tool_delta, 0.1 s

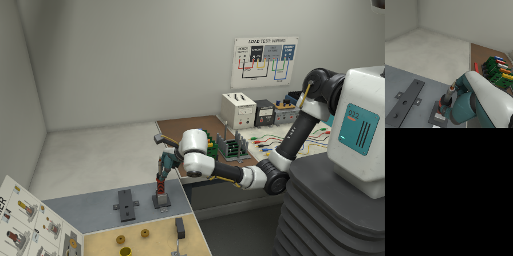R -93 583 799, -38 92 -9, -22 1 98, 12, tips 15 28 124, 15 65 125, 6 45 62, -10 43 56, -22 42 51. Base. Camera 705, 1 45 89, 100 -3 0

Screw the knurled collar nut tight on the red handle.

R501499500483500537488t501512496i502486495m500499501r500499500l501500500 B500500500
